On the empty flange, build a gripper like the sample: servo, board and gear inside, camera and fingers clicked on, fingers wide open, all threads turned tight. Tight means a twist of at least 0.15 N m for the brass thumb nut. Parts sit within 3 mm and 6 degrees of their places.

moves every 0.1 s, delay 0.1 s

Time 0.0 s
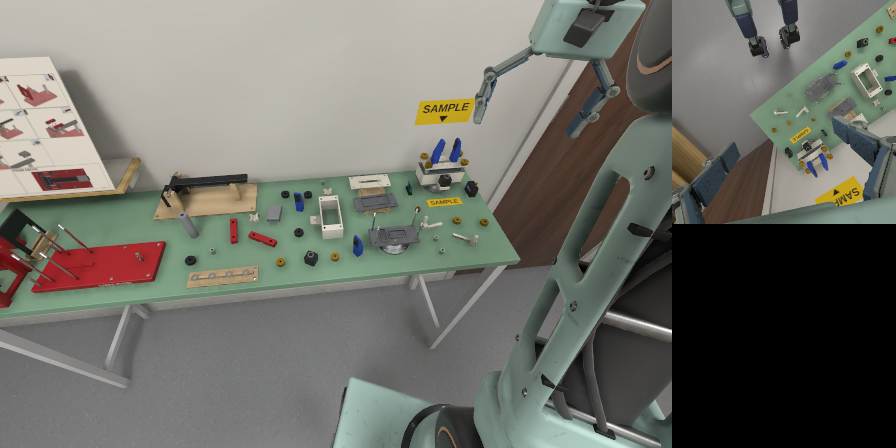C550 R582568360500600500404500528138e545505280

hold
B505501505
B517504516
B533509530
B545512541
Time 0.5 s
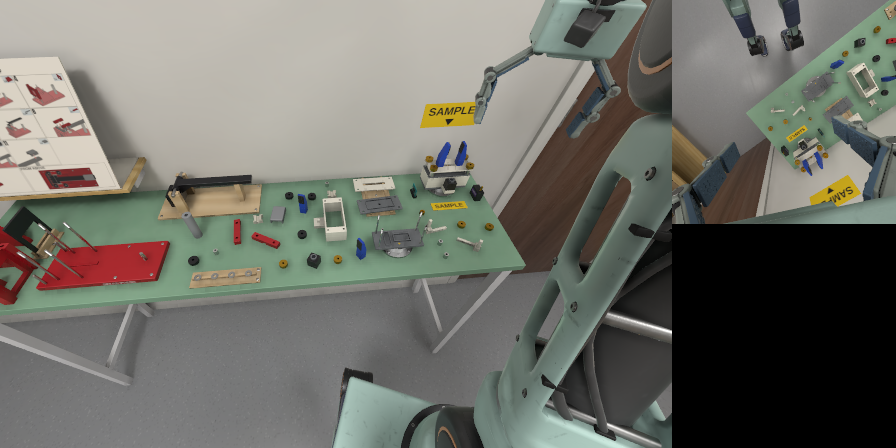C550 R582568360500600501404500528138e545505281

B548513544
B544512540
B533509531
B518505517
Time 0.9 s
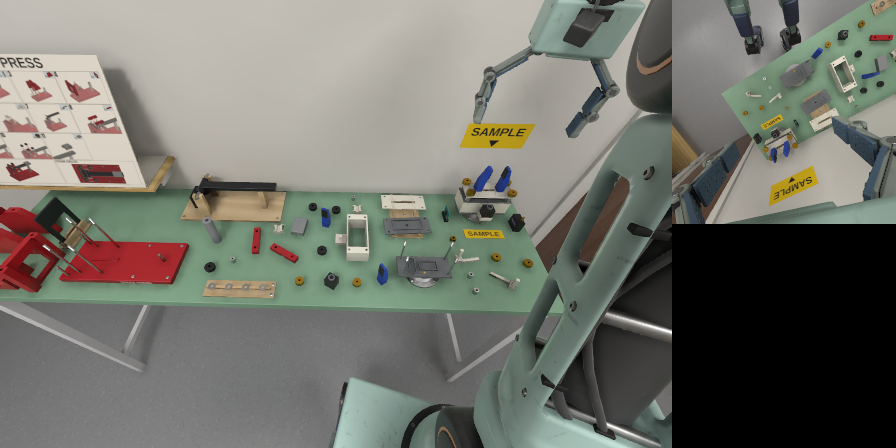C551 R582568360500600500404500528138e546505278

hold
hold
hold
hold
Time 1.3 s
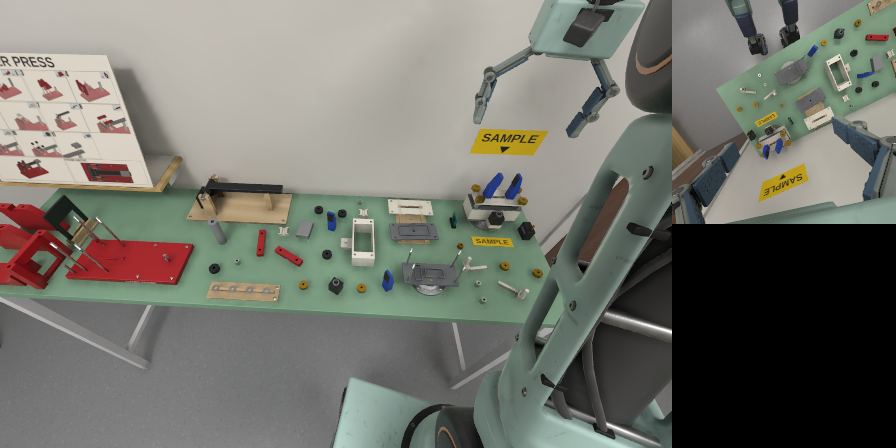C550 R582568360500600500404500528138e545505281

hold
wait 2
R502501500
R505505501499500499500
R510509502499499499500
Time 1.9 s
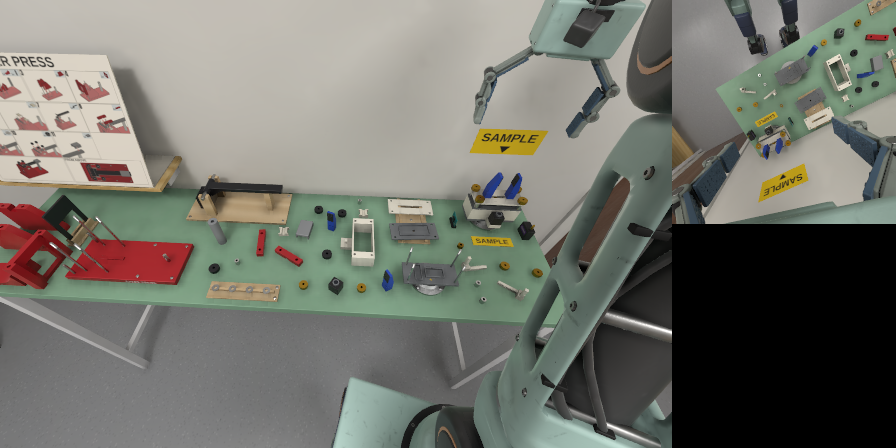C550 R582568360500600500404500528138e546505280

R516513503498498499500e510504507
R521516502498498498500e515505508
R526520502498498498500e516506509
R528523502498497498500e518507510
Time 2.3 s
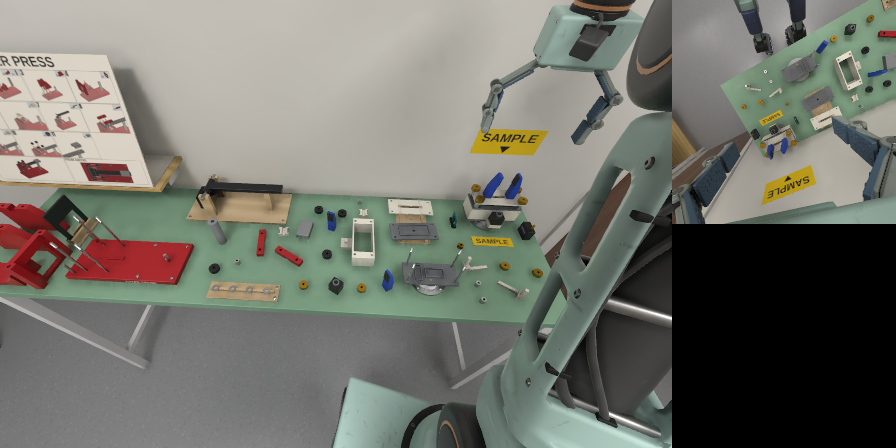C550 R590575361503600497403503526138e551508285

R532526502498497499500e523508510
R535528500498497500500e526509509
R536529498499497500500e528509506
R536528497500497500500e530509502
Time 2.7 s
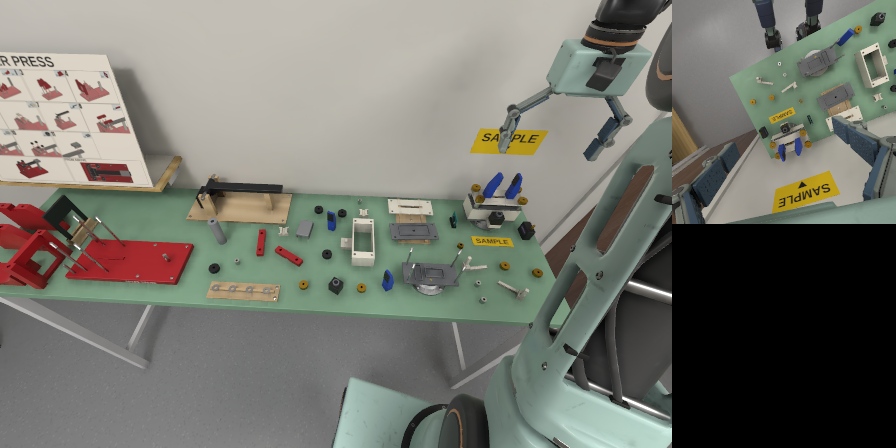C551 R604586362504600493402505521138e562512289

R536527496500497501500e532510500
R535524495501497501500e531510497
R532522494502497501500e529509494
R529519494503497501500e527509492
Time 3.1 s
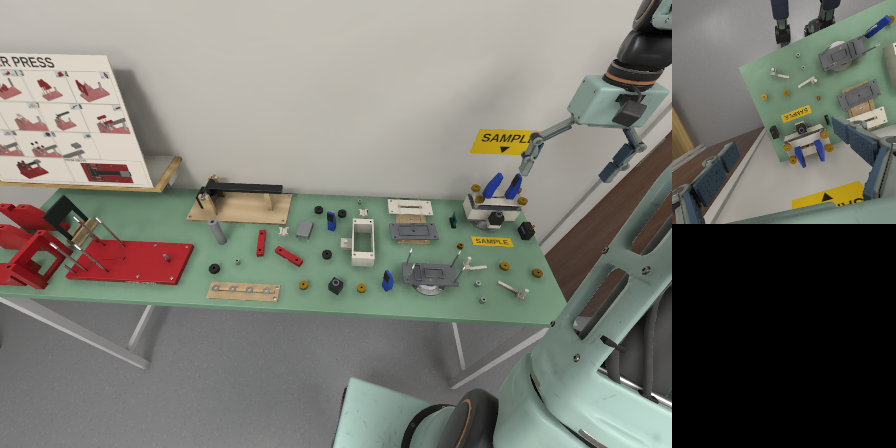C551 R619598360503600494401504516138e576517288

R527516495504498501500e525508491
R523512495503498501500e521507490
R519509495503499501500e517505491
R514507497503499501500e512504493
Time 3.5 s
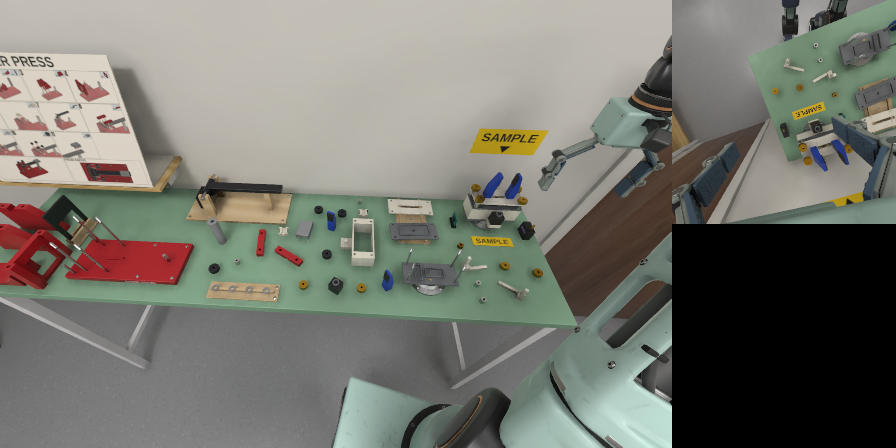C550 R630604357501600498401501513138e586520285

R508504497e508502495
hold
R500500500
hold
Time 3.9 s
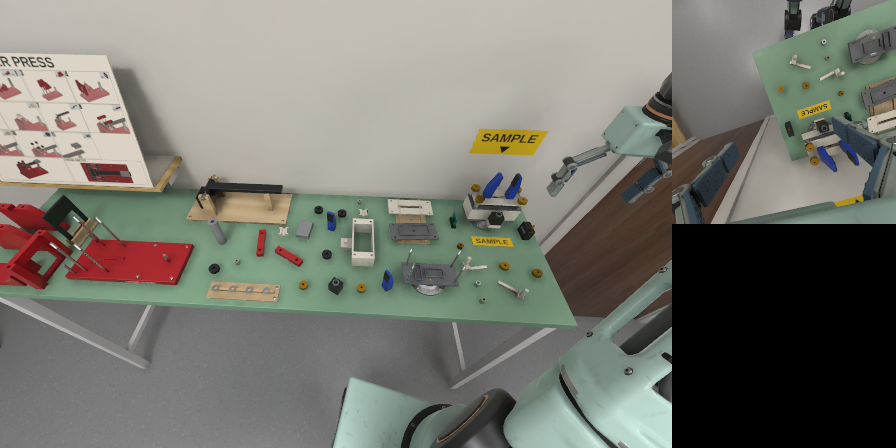C550 R633606357500600500401500512138e588521284

R501500500
R501500500500500500460
R500502503500500500460
R501506507501500500460
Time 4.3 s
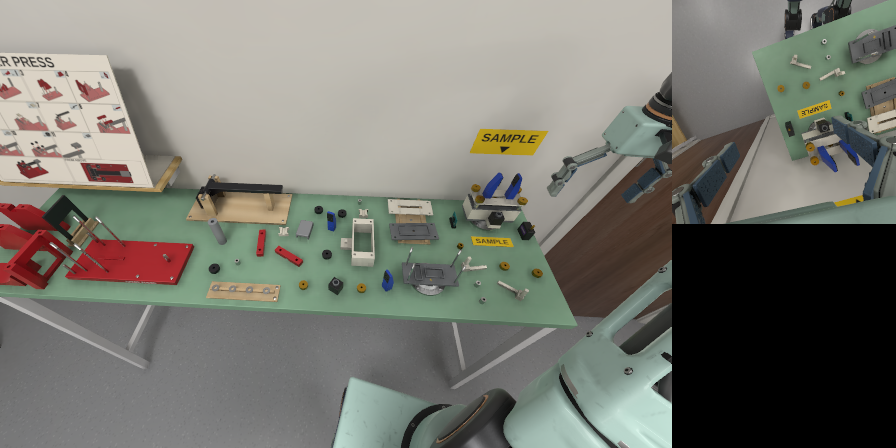C550 R634606357500600500401500512136e588521284

R502516515501499500460
R503527523501498500460
R504535529501497500460
R505539530502497499460
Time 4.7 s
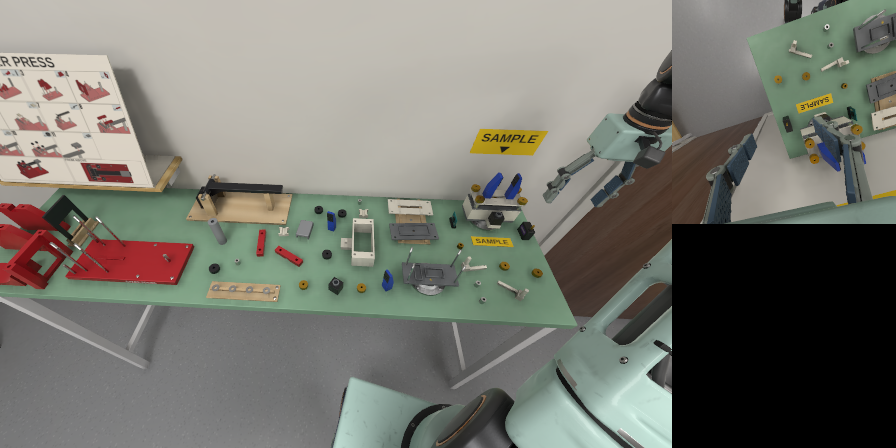C550 R635615364500600501400500510086e591526289

R504540526502498499460
R502540519502499500472
R501535511
R501528505501499499500
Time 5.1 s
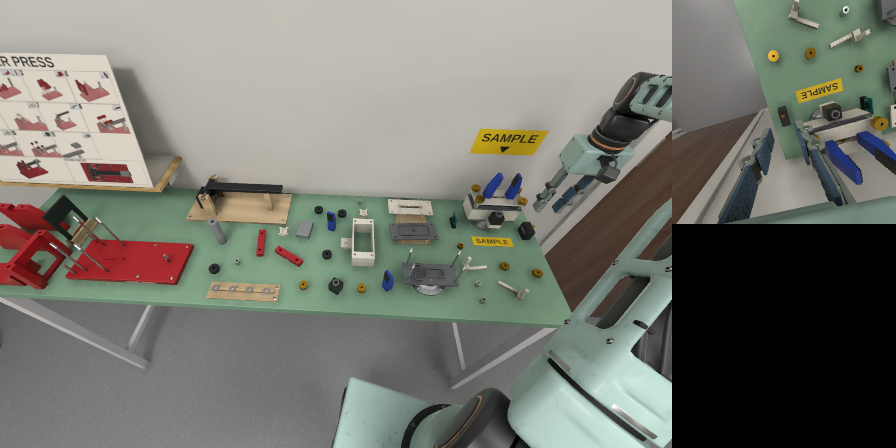C551 R636634375499600503400499507036e596539299

R500516501
R500506500
hold
R500500500
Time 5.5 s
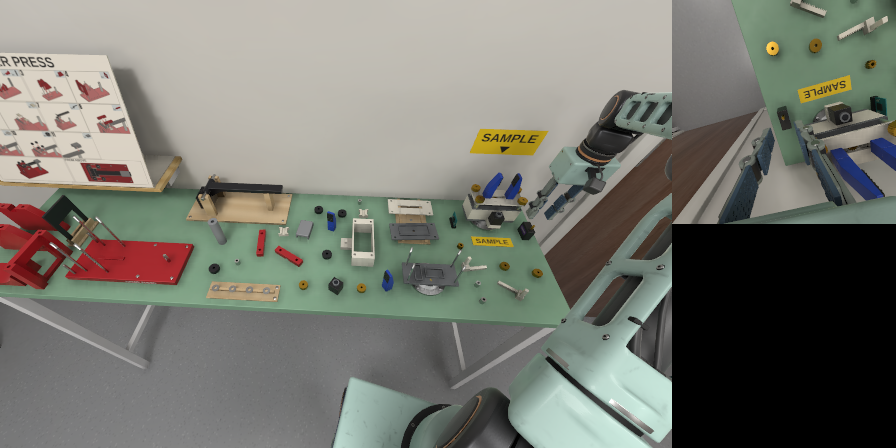C550 R636638375500600503400500506036e596540300

hold
R499505500
R499513500
R499519500
R500521500500499500500
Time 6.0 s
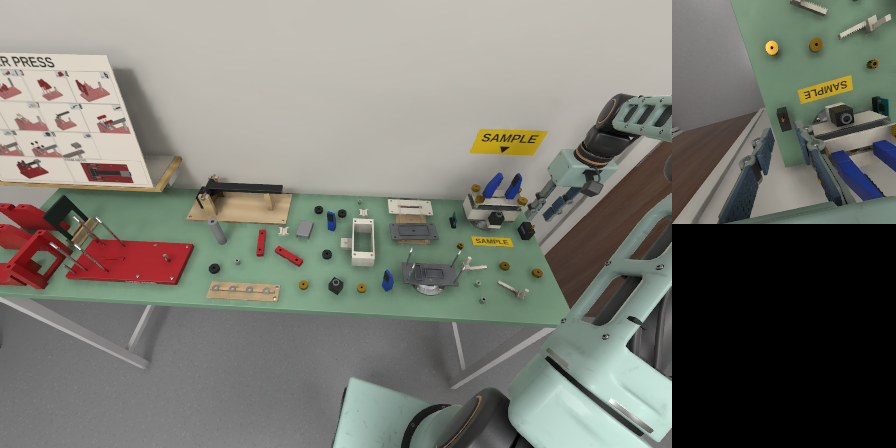C550 R636641375500600503400500506036e597541300

R500521500
R500521500
R500520500
R500518500
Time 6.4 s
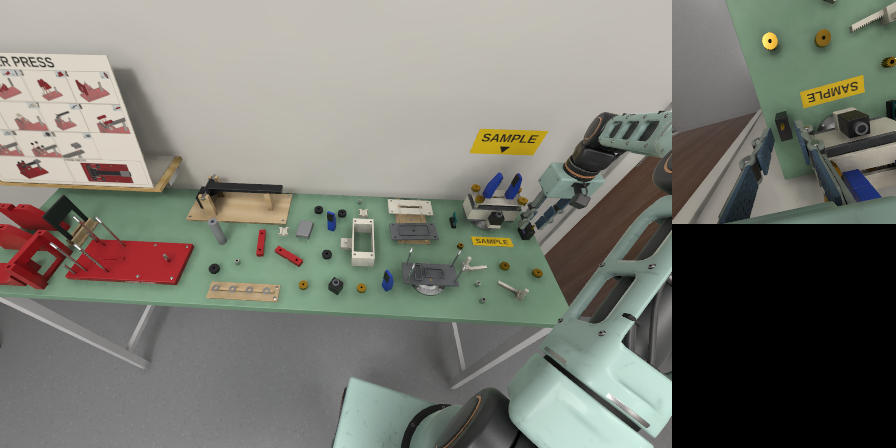C550 R636651375500600503400500505036e598546303

R500513500
hold
hold
hold
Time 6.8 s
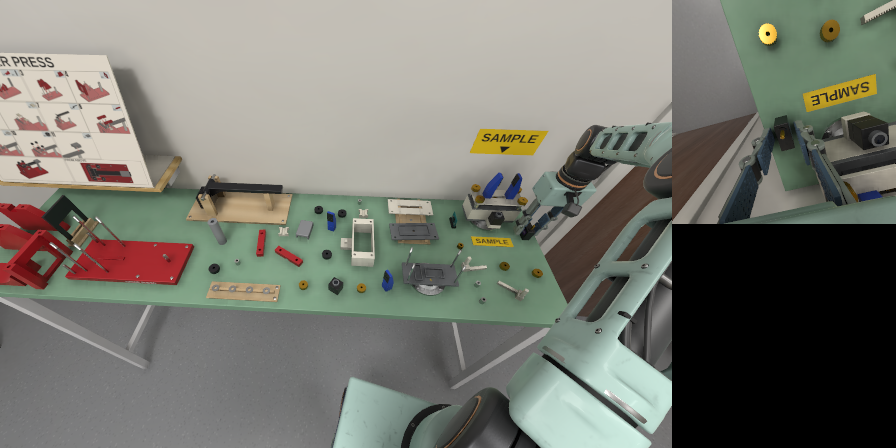C550 R636655375500600503400500505036e599548303

hold
R500500500500500500473
hold
hold
hold
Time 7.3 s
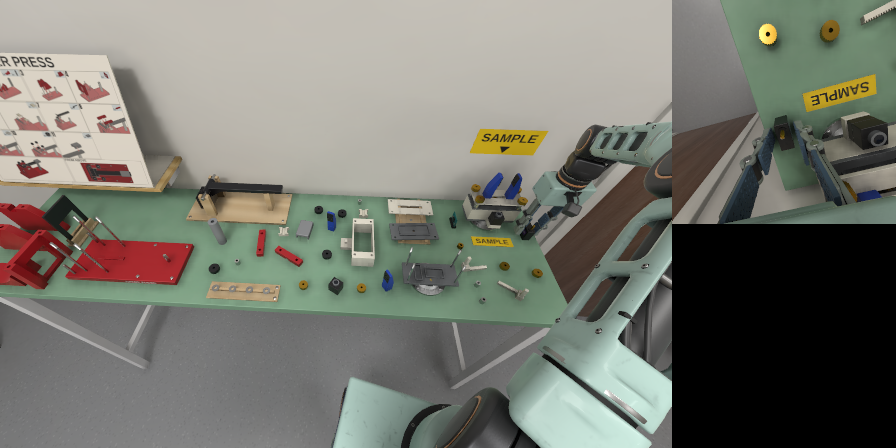C550 R636655375500600503400500505025e599547303

hold
hold
hold
hold
R500497500
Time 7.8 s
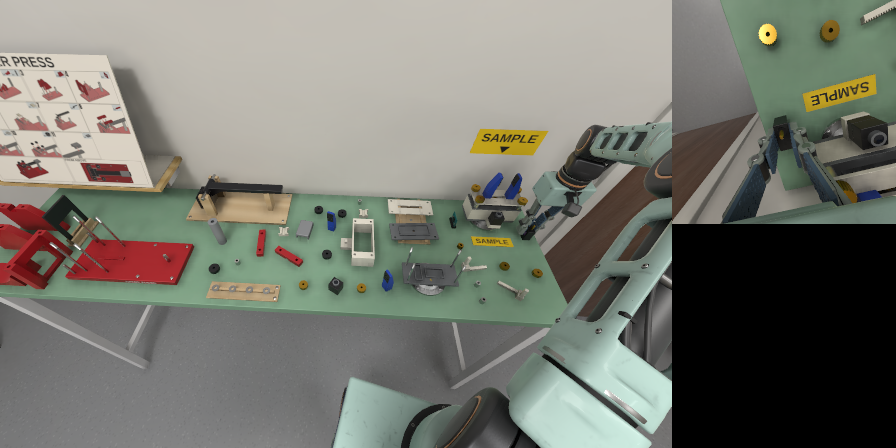C550 R636655375500600503400500505019e599547303

R500488500
R500476500
R500462500
R500451500e495482489
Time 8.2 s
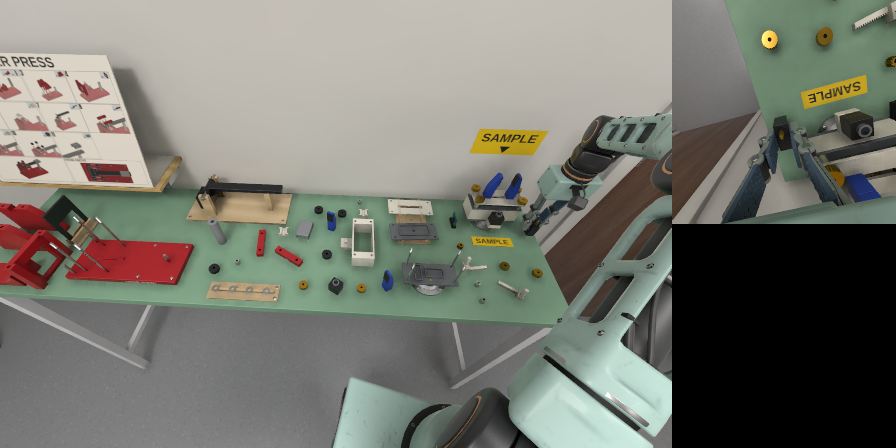C551 R636645375501600504400500505019e597543301

R499448499500501501500
R495453497500503501500
R484467493499509500500
R472482487499516500500
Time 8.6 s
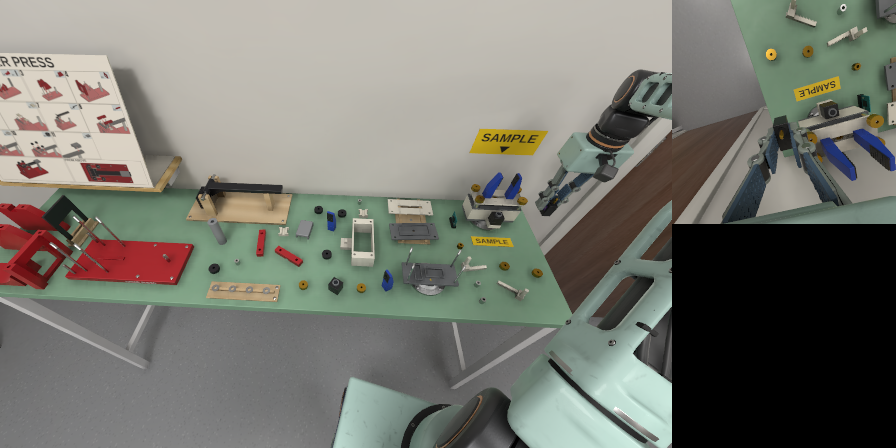C550 R633626374500600504401500512019e593533296

R461492482499523500500
R454497478499528501500
R450500476499530501500
R451500476499530501500
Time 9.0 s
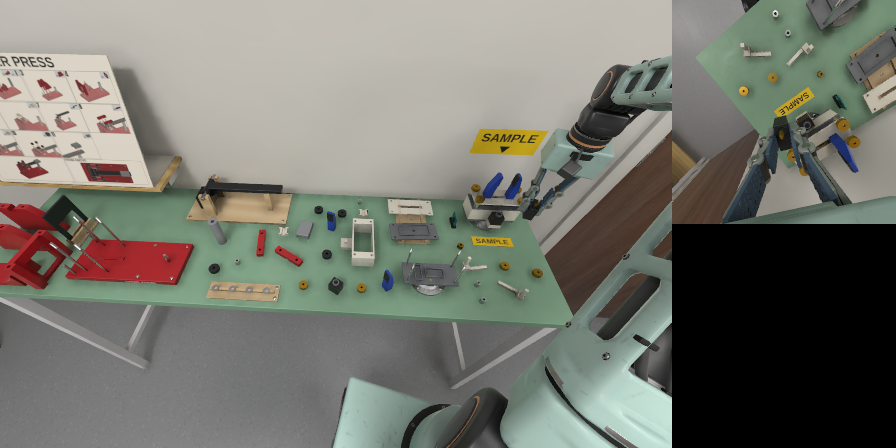C550 R617624366502600503411500545019e583522291

R452500477499530501500
R451499477499530501500
R451499477499529500500
R451500476499530500500
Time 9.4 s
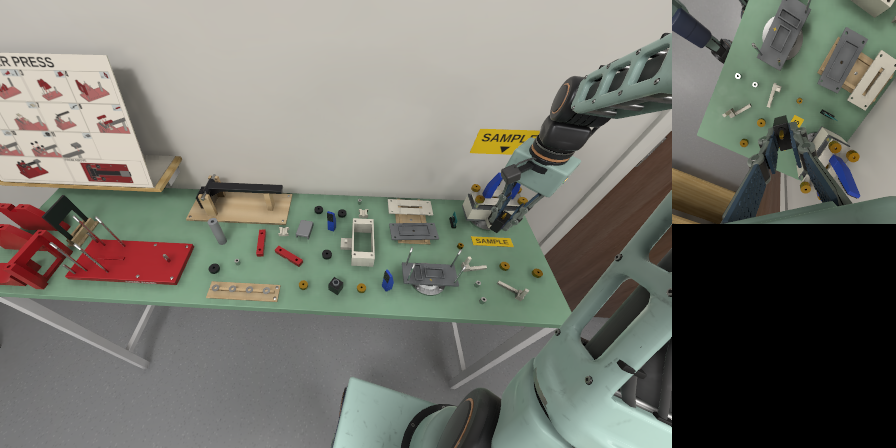C550 R592624354503600502444500583019e565509282

R452500476499529500500
R452500477499529500500
R453500478500529500500
R458504480500527500500
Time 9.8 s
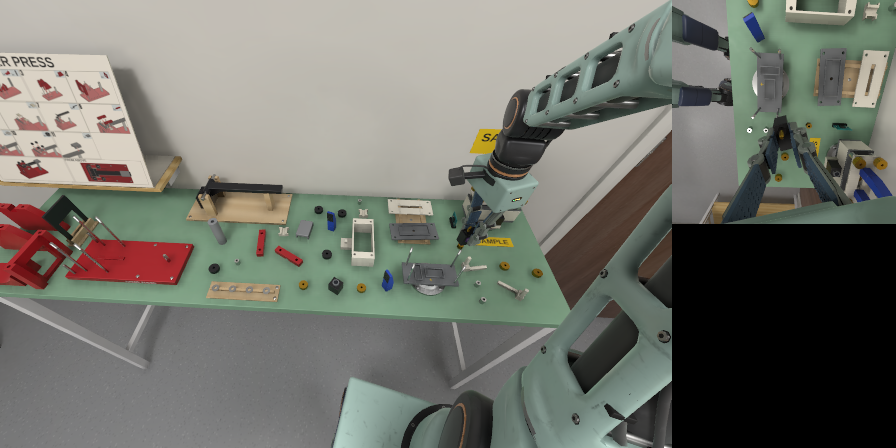C550 R574624345504600501480500598019e555505276

R470513485500519501500
R481524491500512501500
R491531496
R497533500
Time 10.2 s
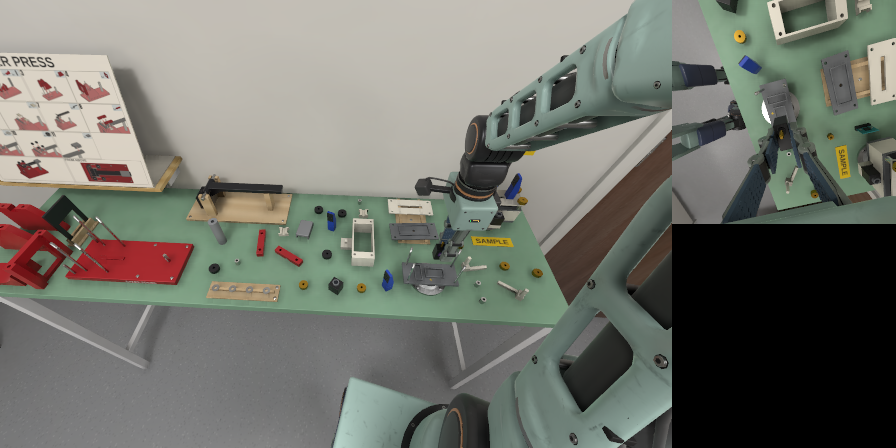C550 R562632339504600500506500600019e550503273

R500530500
R500522500500500500500e508507515
R500512499
hold
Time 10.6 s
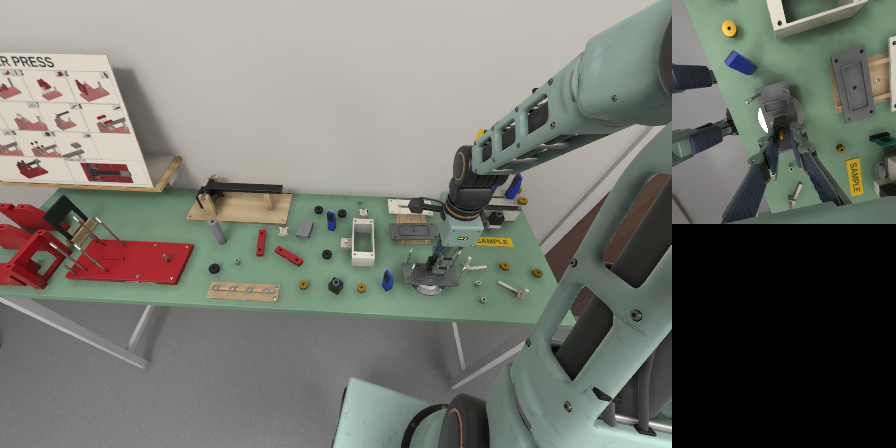C551 R562644339504600500506500600019e553507283

R500500500
hold
hold
R501502499
R501504498
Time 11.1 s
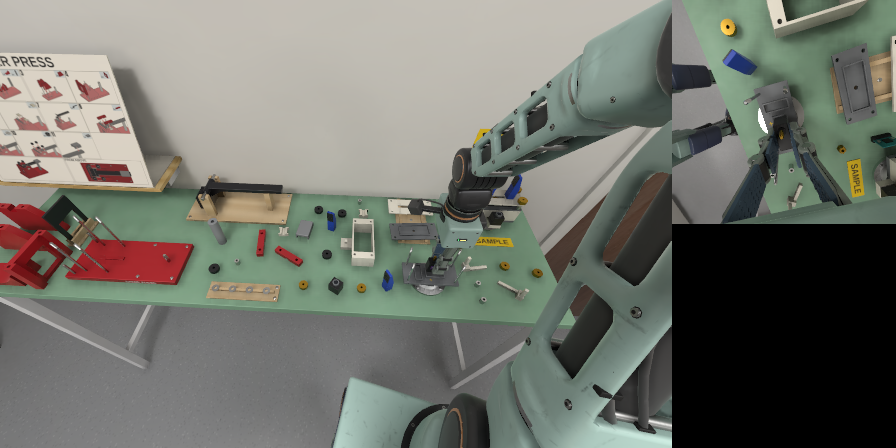C550 R562644339504600500506500600019e553507283

R501505498
R501505499
R501506500
R500506500
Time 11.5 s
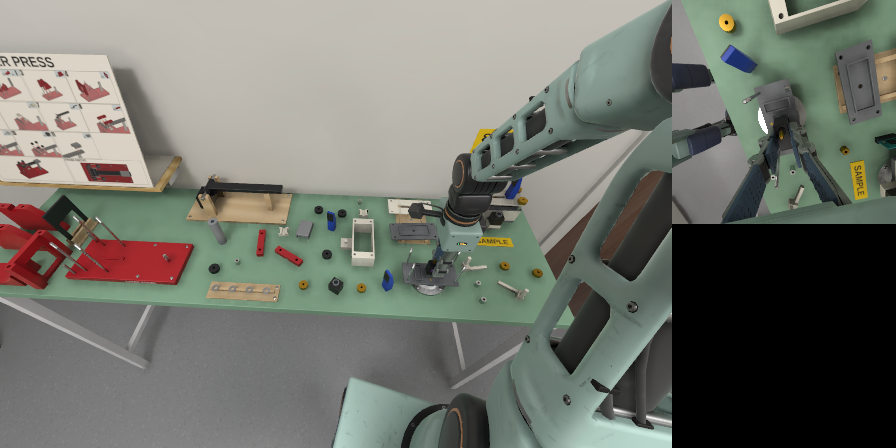C550 R562646338504600500506500600019e554508285

R500500500
hold
hold
hold
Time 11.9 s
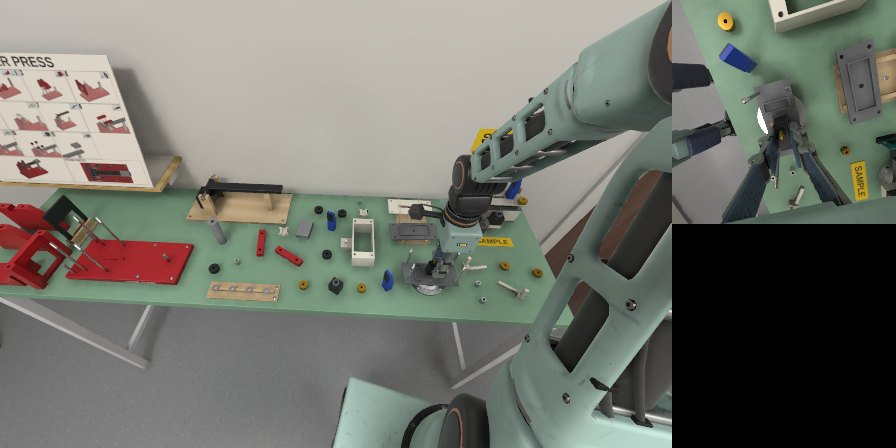C550 R562646338504600500506500600019e554508284

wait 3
R500501500
R500502499
hold
R500503500
hold
R500503499
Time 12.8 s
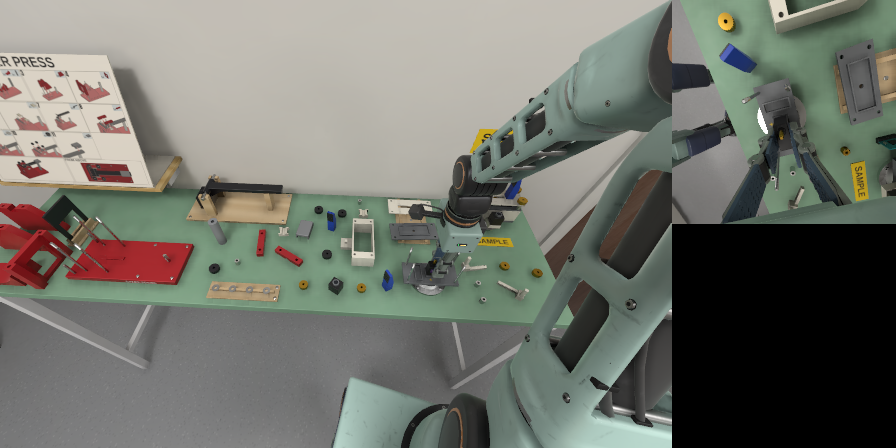C550 R562647339504600500506500600019e554508285

hold
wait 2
R499502499
hold
R499503500
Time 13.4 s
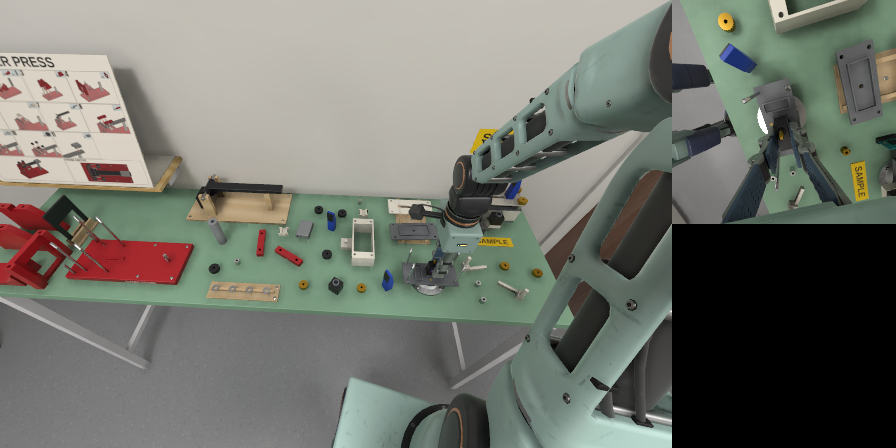C550 R562646338504600500506500600019e554508284

R499503501
R500503501
hold
R501503500
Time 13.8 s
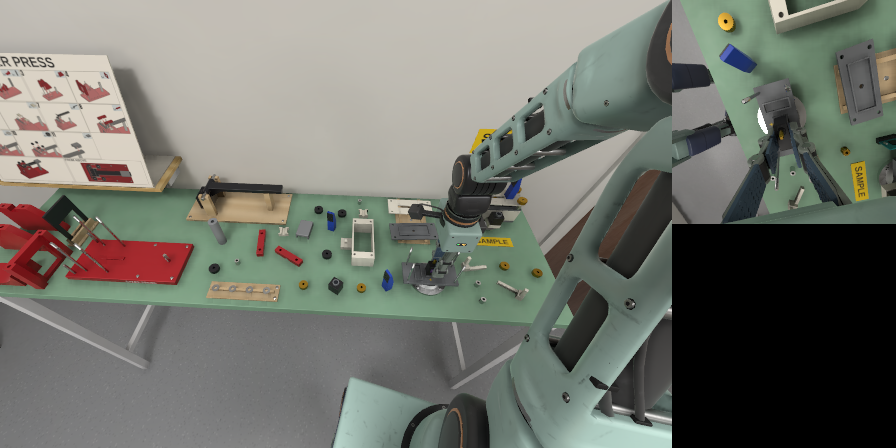C550 R562646339504600500506500600019e554508285

hold
R502503500
R502502499
R502503498
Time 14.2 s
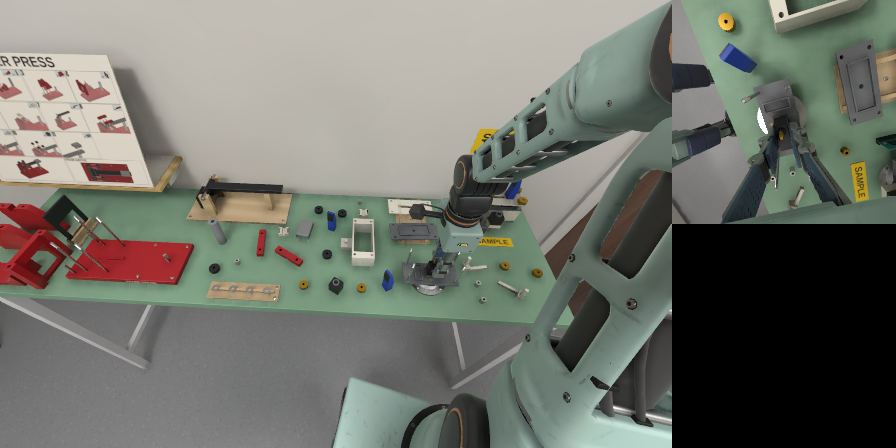C550 R563646339504600500506500600019e555508284

R500503498
hold
R500500499
R501502499
